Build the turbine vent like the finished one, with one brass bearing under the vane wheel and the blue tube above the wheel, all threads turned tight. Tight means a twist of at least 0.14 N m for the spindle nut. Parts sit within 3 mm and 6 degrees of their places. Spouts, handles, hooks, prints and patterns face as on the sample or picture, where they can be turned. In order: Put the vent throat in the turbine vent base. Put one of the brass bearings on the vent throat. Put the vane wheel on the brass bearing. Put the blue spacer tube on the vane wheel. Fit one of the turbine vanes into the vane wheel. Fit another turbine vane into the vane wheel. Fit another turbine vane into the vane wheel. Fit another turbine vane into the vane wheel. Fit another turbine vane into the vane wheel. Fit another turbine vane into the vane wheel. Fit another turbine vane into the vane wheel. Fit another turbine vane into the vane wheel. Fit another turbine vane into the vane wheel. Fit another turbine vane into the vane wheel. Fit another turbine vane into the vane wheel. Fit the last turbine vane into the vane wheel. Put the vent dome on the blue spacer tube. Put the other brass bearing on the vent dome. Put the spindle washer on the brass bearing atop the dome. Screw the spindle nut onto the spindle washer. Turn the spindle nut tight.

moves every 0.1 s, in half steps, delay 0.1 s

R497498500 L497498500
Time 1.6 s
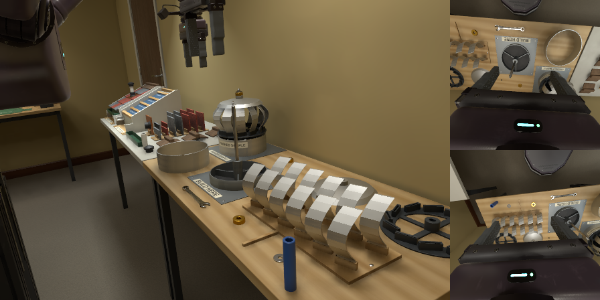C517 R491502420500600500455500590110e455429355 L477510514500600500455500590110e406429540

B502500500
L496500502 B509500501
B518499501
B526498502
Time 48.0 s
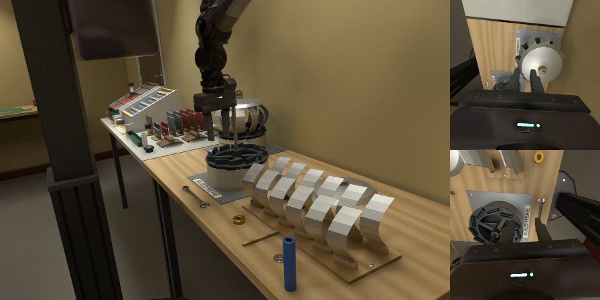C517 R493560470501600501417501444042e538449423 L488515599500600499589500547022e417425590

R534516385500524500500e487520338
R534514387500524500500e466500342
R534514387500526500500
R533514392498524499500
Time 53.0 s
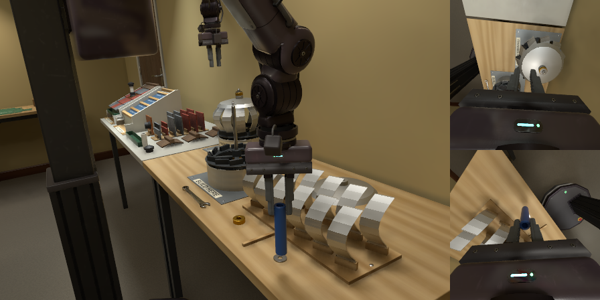C517 R519570394500600500401500513020e486452349 L488515599500600500588500547022e417426590

R484444606
R484444606
R484444606
R484444606
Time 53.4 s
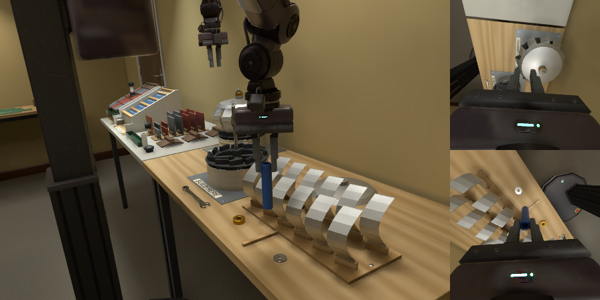C517 R516558418500600500401500512020e500456355 L488515599500600500589500547022e417426590

R484444606e606508575
R484444606
R485444605e601486608
R481446607e593460622 Le506500499
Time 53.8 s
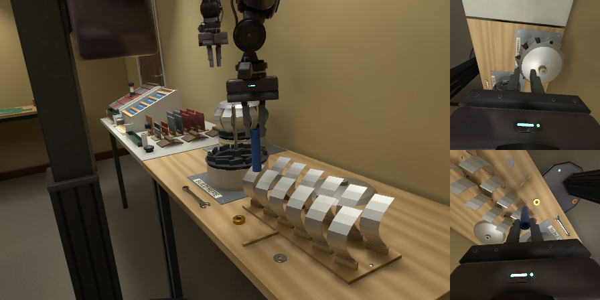C517 R513546442500600500401500512020e522456375 L489515599500600500589500547022e417426590

R482444608e576428634
R484442606e552408636
R482442605e526398629
R483444603e508416617
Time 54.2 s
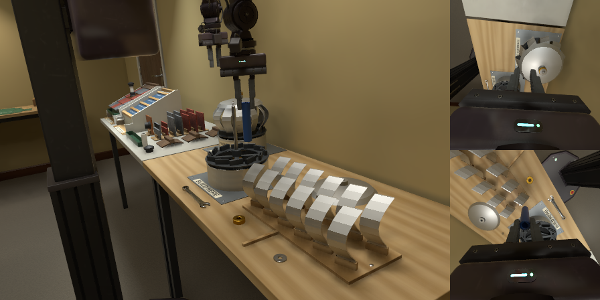C517 R510533465500600500401500513020e534436404 L489515599500600500588500547022e417426590

R483444603e495438610
R483444603e484444606
R485446605e478454597
R484450602e476468590
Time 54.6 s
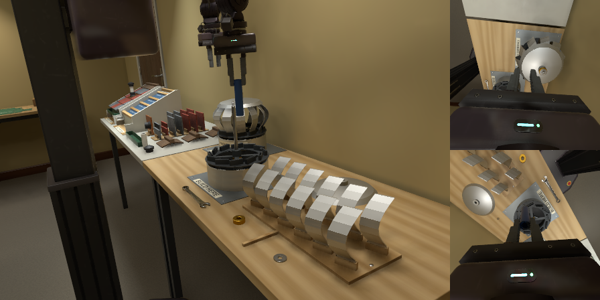C517 R506521489500600500401500513020e531423428 L488515599500600500589500547022e417426590

R486460593
R488474581
R490486555
R494492531
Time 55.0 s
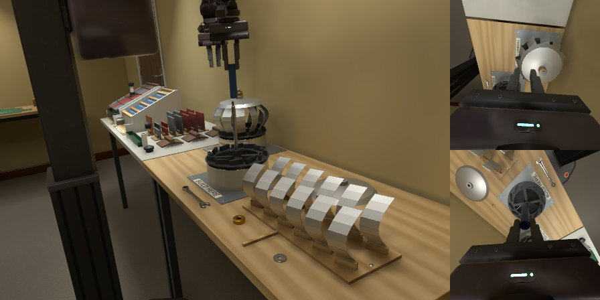C517 R503514509500600500401500513020e527421443 L488515600500600499589500547022e417426590

R497496510
hold
R500500497
hold
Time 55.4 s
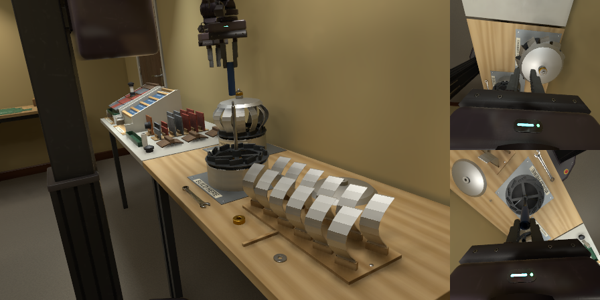C517 R503513512500600500401500513020e526421445 L488515599500600500589500547022e417426590

hold
hold
hold
hold
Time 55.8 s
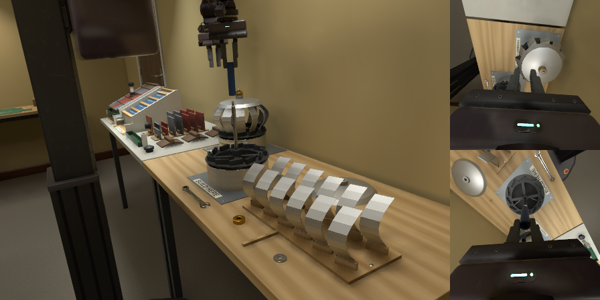C517 R503513513500600500401500512020e526421445 L488515600500600499589500547022e417426590

R501498493
R499498492
hold
hold
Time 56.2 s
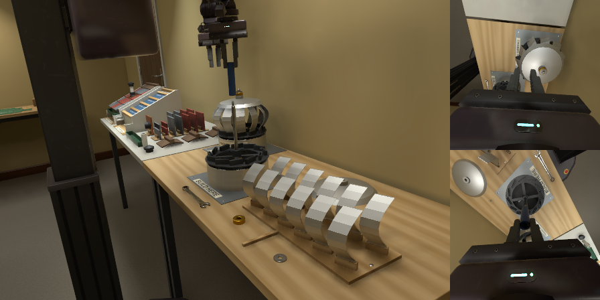C517 R503513512500600500401500512020e526421444 L488515599500600499589500547022e417426590

R500498497
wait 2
R498510499
R497520500500502497500
R497524500
